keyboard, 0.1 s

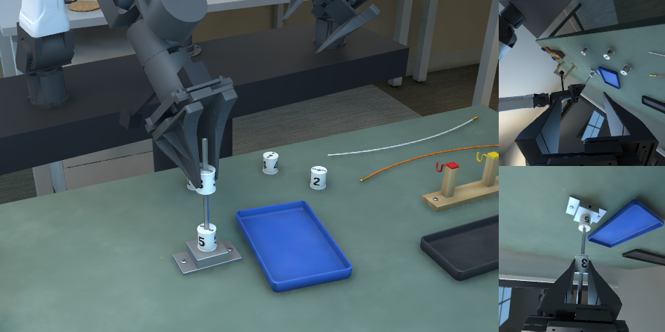R -52 427 721, 47 70 -54, 75 0 66, 23. L 95 358 1075, -55 43 -72, 73 67 -16, 75. Camera 555, 1 50 87, 100 -1 0

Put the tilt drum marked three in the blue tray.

R> r13 i2 j2 x10
